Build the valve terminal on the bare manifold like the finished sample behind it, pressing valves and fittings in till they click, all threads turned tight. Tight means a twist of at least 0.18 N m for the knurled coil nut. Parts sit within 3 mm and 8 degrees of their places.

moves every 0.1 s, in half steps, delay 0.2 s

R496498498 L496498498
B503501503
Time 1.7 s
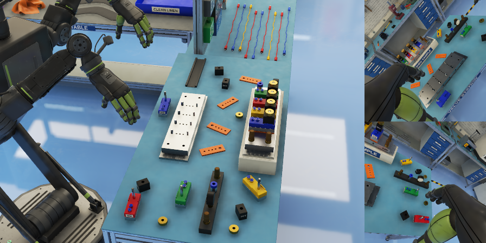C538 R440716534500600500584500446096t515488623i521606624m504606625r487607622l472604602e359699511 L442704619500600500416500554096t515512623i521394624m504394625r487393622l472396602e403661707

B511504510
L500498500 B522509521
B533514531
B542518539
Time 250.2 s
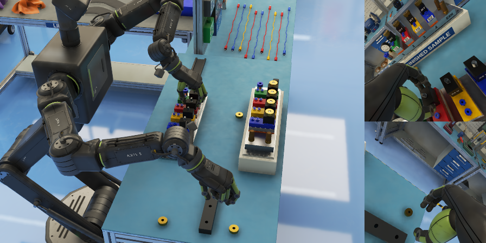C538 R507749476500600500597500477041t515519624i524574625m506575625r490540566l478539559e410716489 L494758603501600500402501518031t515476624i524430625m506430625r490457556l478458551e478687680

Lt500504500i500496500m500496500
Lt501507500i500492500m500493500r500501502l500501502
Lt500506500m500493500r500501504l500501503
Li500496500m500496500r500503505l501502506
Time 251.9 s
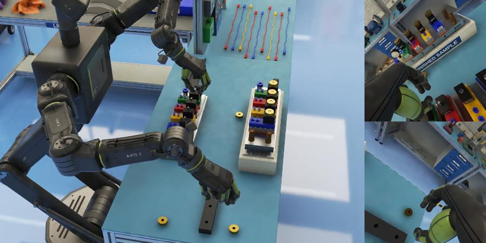C538 R507749476500600500597500477041t515519624i524574625m506575625r490540566l478539559e410716489 L500742606500600499402500518019t516466622i523433624m506432624r490460565l479461558e474683688

L598468546501502498500e500516527
L598480546e506522519
L599490549500502500500e510524512
L601498548
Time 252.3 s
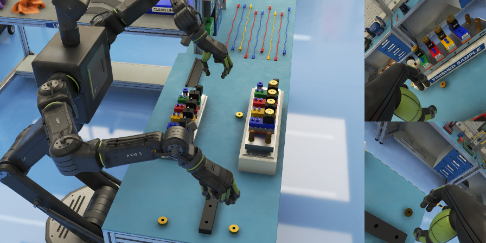C538 R507749476500600500597500477041t515519624i524574625m506575625r490540566l478539559e410717489 L521734615500600500402500520039t515480624i524426625m506426625r490459566l479461559e474686694

L599512547501502498500
L596524545501502498500
L590538544500502500500
L582552541
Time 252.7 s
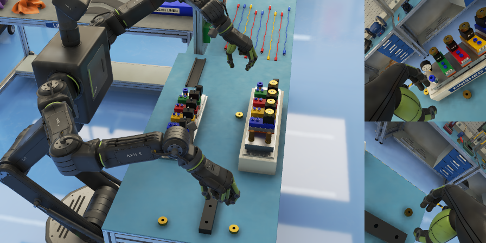C538 R507749476500600500597500477041t515519624i524574625m506575625r490540566l478539559e410716489 L543735626499600500402499521040t515481624i524426625m506426625r490459566l479461559e477693694

L571566533499502497500e519540485
L560580527499502497500
L544588519
L527592513
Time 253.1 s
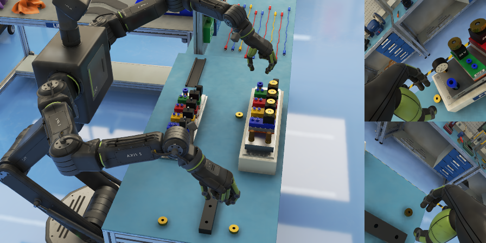C538 R507749476500600500597500477041t515519624i524574625m506575625r490540566l478539559e410716489 L561748634499600500403499522040t515481624i524426625m506426625r490459566l479461559e482703691

L513580509500502500500
L506564505
L501540503
L497516501
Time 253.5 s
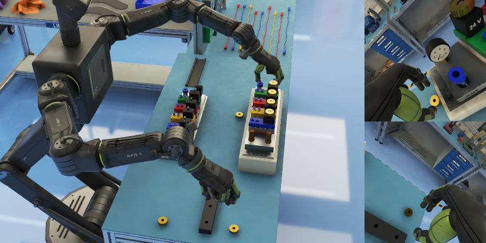C538 R507749476500600500597500477041t515519624i524574625m506575625r490540566l478539559e410716489 L567767637499600500403499523040t515481624i524426625m506426625r490459566l479461559e484712690

hold
hold
L498498504
L499502506
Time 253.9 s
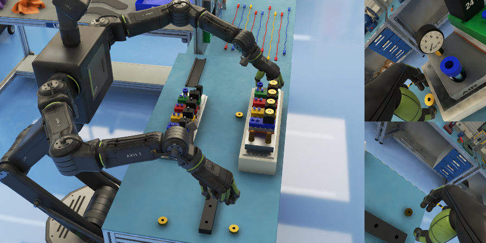C538 R507749476500600500597500477041t515519624i524574625m506575625r490540566l478539559e410716489 L567770637499600500403499523040t515481624i524426625m506426625r490459566l479461559e484714690

L501506507498500499500
L503506508e502500496
L503506508
L501506507
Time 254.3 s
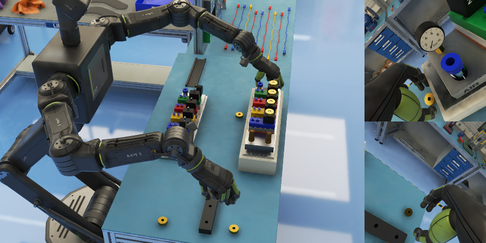C538 R507749476500600500597500477041t515519624i524574625m506575625r490540566l478539559e410716489 L568772638500600500403500523040t515481624i524426625m506426625r490459566l479461559e484714690

L500508509
L503508508
L502508505
L499508502
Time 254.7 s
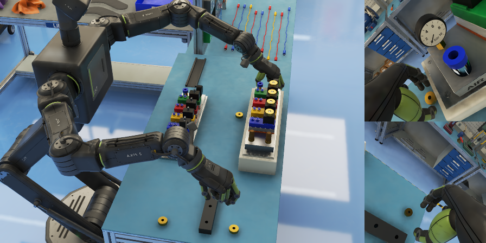C538 R507749476500600500597500477041t515519624i524574625m506575625r490540566l478539559e410716489 L568774639500600500403500523040t515481624i524426625m506426625r490459566l479461559e484715690

L496508503
L496510503
L498510504
L499510502
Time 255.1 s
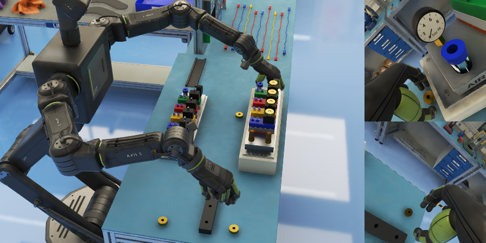C538 R507749476500600500597500477041t515519624i524574625m506575625r490540566l478539559e410716489 L568776640500600500403500523040t515481624i524426625m506426625r490459566l479461559e484716690

L499510502
L499498502
hold
hold
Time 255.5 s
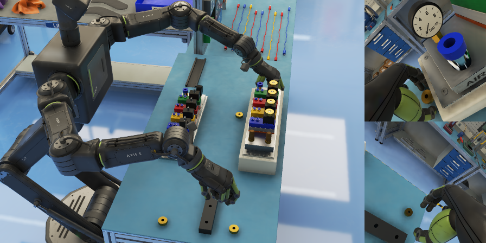C538 R507749476500600500597500477041t515519624i524574625m506575625r490540566l478539559e410716489 L569777640500600500403500523040t515481624i524426625m506426625r490459566l479461559e485717690

L496498503
L496498503m501499500
hold
Lt500499500m501501500
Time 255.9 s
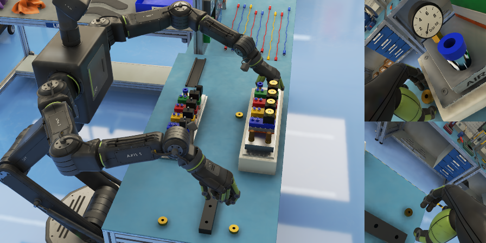C538 R507749476500600500597500477041t515519624i524574625m506575625r490540566l478539559e410716489 L569777640500600500403500523040t515481624i524426625m507425625r490459566l479461559e485717690

Lt500489500i500511500m500512500
L499496502
Lt500489500i500512500m499512500
Lt500492500i500505500
Lt500500499i499500500m500501499
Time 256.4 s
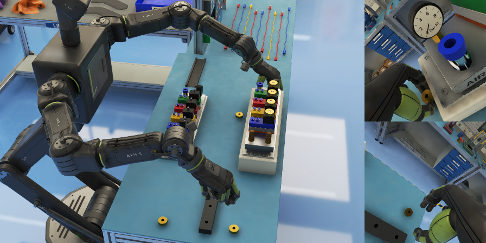C538 R507749476500600500597500477041t515519624i524574625m506575625r490540566l478539559e410716489 L569777640500600500403500523021t515472624i524436625m507436626r490459566l479461559e485717690

Lt501494498i499502499m500503498r500500499l500500499
Lt501489496i499505498m500506497r500500497l500500497
Lt501486496i499507498l501500497
Li499507498m500507498r500500497
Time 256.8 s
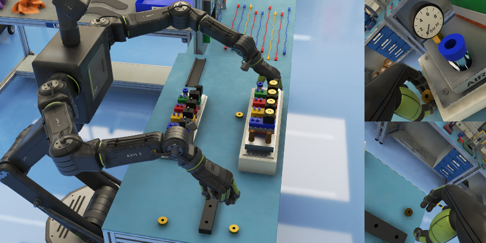C538 R507749476500600500597500477041t515519624i524574625m506575625r490540566l478539559e410716489 L569777640500600500403500523020t515472624i523436625m506437625r490459565l479461558e485717690

Lr500500497l501499498
Ll500500498
L496482503m499507497r500500497l500500498
L496460503r500500497l500500498
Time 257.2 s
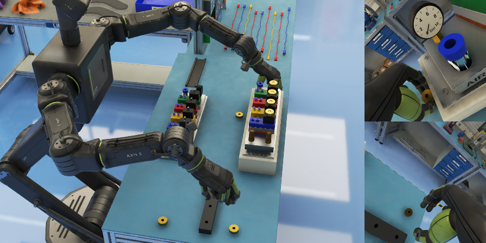C538 R507749476500600500597500477041t515519624i524574625m506575625r490540566l478539559e410716489 L569777640500600500403500523019t515471624i524437625m507437626r490460561l479460555e485717690

L491438500501498498500
L479424497501496498500r500499497l500499498
L462416492500494500500e486450515
L442420487500490500500e481444520
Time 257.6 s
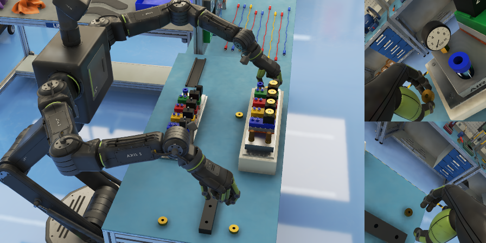C538 R507749476500600500597500477041t515519624i524574625m506575625r490540566l478539559e410716489 L567766639501600500402501522019t515471624i523437625m506438625r490459558l479460553e483711692

L427432482500488500500t500487497r499499499l500499499e480450522
L415444478500486500500e480456519
L409456477500484500500e479458514
L401466474500484500500r500498499e483462507
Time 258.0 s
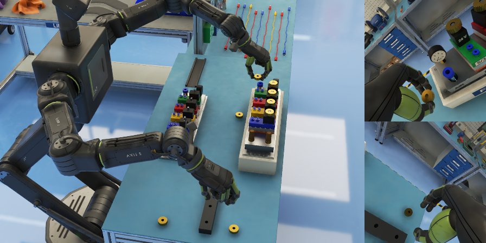C538 R507749476500600500597500477041t515519624i524574625m506575625r490540566l478539559e410716489 L552751634501600500401501513019t515471624i523437625m506438625r490458557l478459551e479700697

L398474472500482500500e487466500
L396482471499482502500e488468492
L394490470499482502500e492470485
L393496472499482502500e494470477
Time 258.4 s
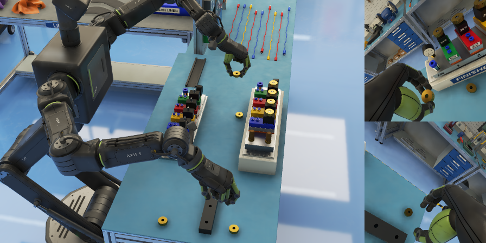C538 R507749476500600500597500477041t515519624i524574625m506575625r490540566l478539559e410717489 L530745628501600500400501500019t515471624i523437625m506438625r490457556l478459551e475691698

L393502472500484500500e496470467
L394506470500484500500e500474460
L406510474499484502500e502478454
L424516478501488503500e503484457
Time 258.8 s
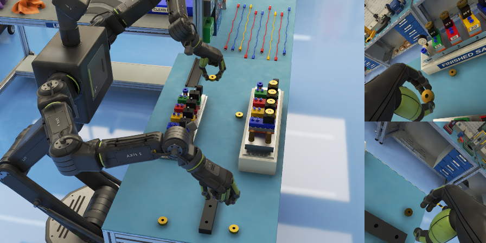C538 R507749476500600500597500477041t515519624i524574625m506575625r490540566l478539559e410716489 L507745621502600500401502487019t515471624i523437625m506438625r490457556l478459551e474685692

L451514487501492503500
L478506496
hold
hold
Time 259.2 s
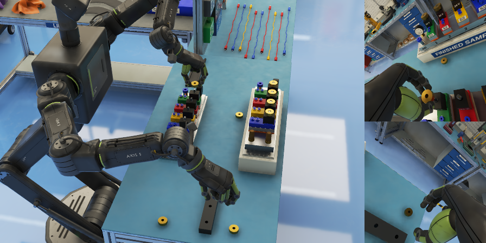C538 R507749475500600500597500477041t515519624i524574625m506575625r490540566l478539559e410716489 L496748617501600501402501481019t515471624i523437625m506438625r490457556l478459551e474683686

L499500502
hold
hold
hold
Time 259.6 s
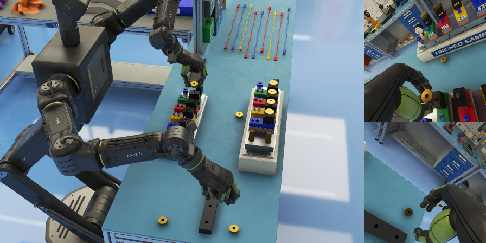C538 R507749476500600500597500478041t515519624i524574625m506575625r490540566l478539559e410716489 L496748617501600501402501481019t515471624i523437625m506438625r490457556l478459551e474683686

hold
L497500501495500502500
L497504501
L499508502497500501500
L499510502
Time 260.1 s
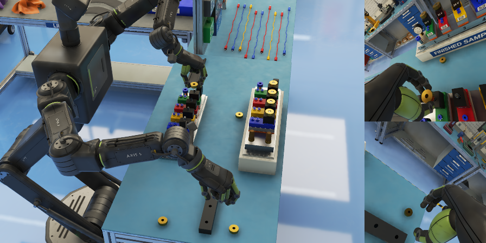C538 R507749476500600500597500477041t515519624i524574625m506575625r490540566l478539559e410716489 L496749617500600498402499481019t515471624i523437625m506438625r490457556l478459551e475684687

L497510501
L497508501
L498508504
L498512504t500487496i499507498m501505498
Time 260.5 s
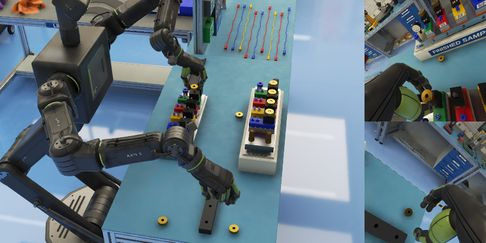C538 R507749476500600500597500477041t515519624i524574625m506575625r490540566l478539559e410716489 L496751616500600498402500481019t515471624i523437625m506438625r490457556l478459551e475685686

L499498502
hold
hold
L496498503
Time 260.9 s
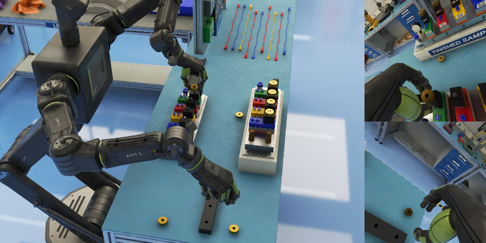C538 R507749476500600500597500477041t515519624i524574625m506575625r490540566l478539559e410716489 L496751616500600498402499481019t514471624i524437625m507437625r490457556l478459551e476685686

hold
hold
L498500504498516499500
L498500504498532499500
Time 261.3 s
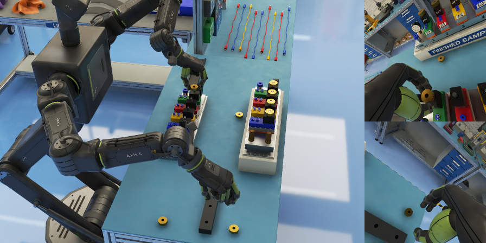C538 R507749476500600500597500477041t515519624i524574625m506575625r490540566l478539559e410716489 L496751616500600498402499481019t514471624i524437625m507437625r490457556l478459551e475685686

L497502505500536500500
L498502504500536500500
L496502503500538500500
L496502503500534500500
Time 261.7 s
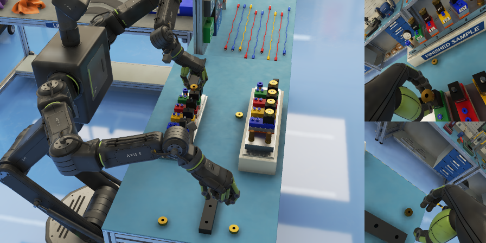C538 R507749476500600500597500477041t515519624i524574625m506575625r490540566l478539559e410716489 L496751617500600498400500506019t514471624i524437625m507437625r490457556l478459551e475688694

L499502502500522500500
Lt502488497m499506498
hold
L496500503
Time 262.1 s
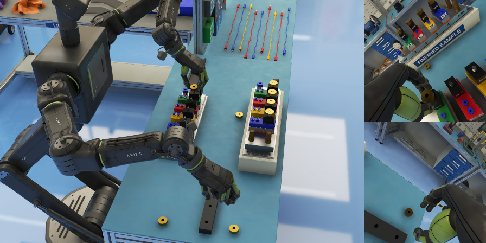C538 R507749476500600500597500478041t515519624i524574625m506575625r490540566l478539559e410716489 L496751617500600498403501523019t514471624i524437625m507437625r490457556l478459551e474690699

hold
L496498503
L498496504
L498496504498500504500
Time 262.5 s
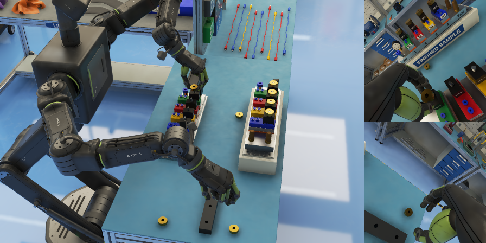C538 R507749476500600500597500477041t515519624i524574625m506575625r490540566l478539559e410716489 L496751617500600498403500523019t514471624i524437625m506437625r490457556l478459551e474690699

L500496504497500505500
L500502504
L499508502
L499510502e501498494
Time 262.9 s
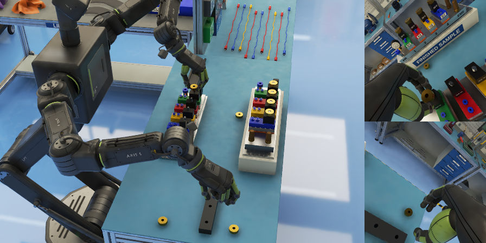C538 R507749476500600500597500477041t515519624i524574625m506575625r490540566l478539559e410716489 L496751617497600497403498523019t514471624i524437625m506437625r490457556l478459551e474691700

L496510503
L496508503
L496510503
L498498504t503488497i499508498
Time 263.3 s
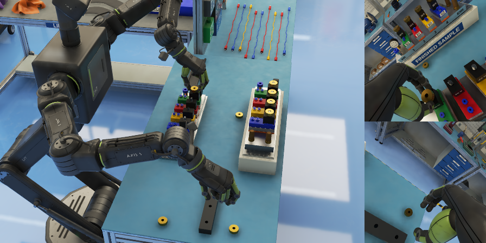C538 R507749476500600500597500477041t515519624i524574625m506575625r490540566l478539559e410716489 L496753617498600497403499523019t514470624i524437625m506437625r490457556l478459551e474691700

L496496503
L497498501
hold
hold
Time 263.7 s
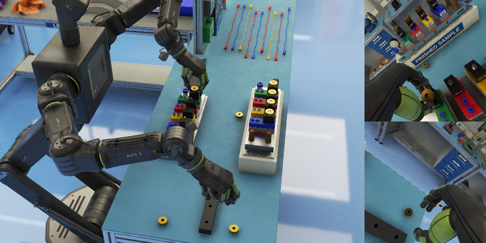C538 R507749476500600500597500477041t515519624i524574625m506575625r490540566l478539559e410716489 L496753617498600497403498523019t515470624i524437625m506437625r490457556l478459551e474691700

hold
L511498510504498497500t502490497m500506498
L526498515507498495500t501496499i499503499m500502499
L539498511t499500500i500498500m500498501
L548498502t498499499i500494500m500493501
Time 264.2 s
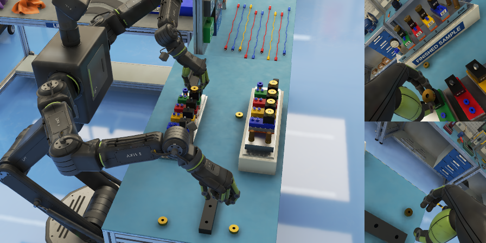C538 R507749475500600500597500477041t515519624i524574625m506575625r490540566l478539559e410716489 L498753618499600499403499523019t516474624i524439625m506441624r490457556l478459551e474691699

L544500484t500497499i501492501m500492501
L528500467t504503499i500487500m500486500r500502503l500501502
L502498461t508505500m500489500r500501503l501502505
L478496467t510508501i500493500r500502507l500501504
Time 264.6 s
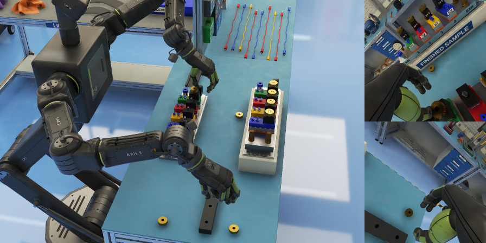C538 R508749476500600500597500478041t515519624i524574625m506575625r490540566l478539559e410716489 L507753616499600500402499522031t508477623i524431625m506431625r490457556l478459551e476692696

L463498484t511512501r500501504e499486479
L458500504t509516502l500500502
L470500525t503515501r500500502
L489498537t498504501
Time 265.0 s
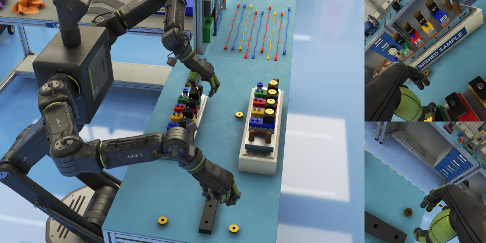C538 R507749475500600500597500477041t515519624i524574625m506575625r490540566l478539559e410717489 L501753611500600500403499522044t519483624i524424625m506424625r490459562l478460556e477690692

L507498535t496497500r500500502l500500502
L519498525t495494500r500500502
L528498512
L532498498t498493500l501500501
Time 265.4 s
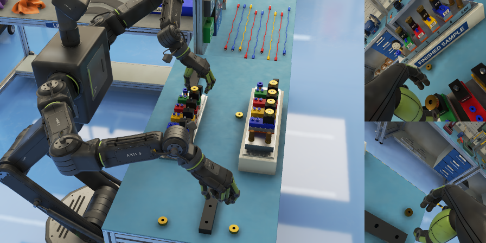C538 R507749476500600500597500478041t515519624i524574625m506575625r490540566l478539559e410716489 L502753618500600500402500522049t517488624i524424625m506424625r490459564l478460558e475691699

L527498482t500490500r500501501
L518498469t503488500
L496498462t508489500l500501501
L475498465t511492500
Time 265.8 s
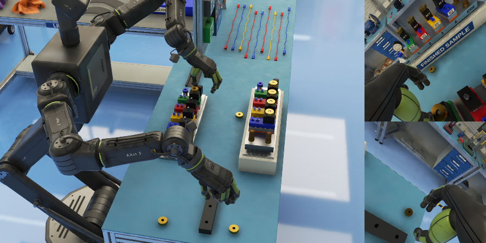C538 R507749476500600500597500478041t515519624i524574625m506575625r490540566l478539559e410717489 L508753616500600500403500522045t506484624i524424625m506424625r490460566l479460559e476693696

L461500483t511500500e501486480
L458500504t508506501
L468498524t504509501
L484500537t501510501
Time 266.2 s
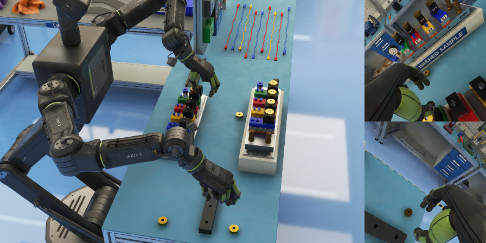C538 R507749475500600500597500477041t515519624i524574625m506575625r490540566l478539559e410716489 L502753611500600500403500522034t519473623i524424625m506424625r490460566l478461560e477690693

L505500536t498508501
L519500529t494507501
L530500515t491502500
L536498500t491496500
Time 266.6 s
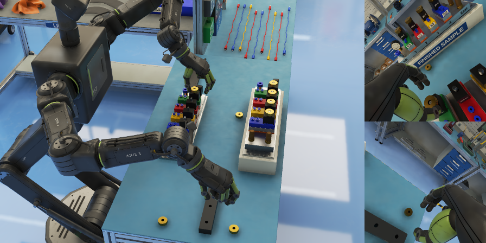C538 R507749476500600500597500477041t515519624i524574625m506575625r490540566l478539559e410716489 L501753618500600500402500522050t523489625i524424625m506424625r490460566l478461560e475692699

L529498483t493491500
L518498469t498486500
L498498463t504485500
L477498466t511486500e504486469
